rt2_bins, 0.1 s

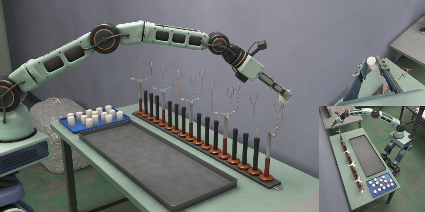R 674 -624 325, 57 -56 -60, -70 -71 -1, 32. Base. Camera -505 -1156 696, 69 64 -32, 67 -74 -2

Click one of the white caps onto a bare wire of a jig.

0 128 128 128 128 128 128 254 128 128 128
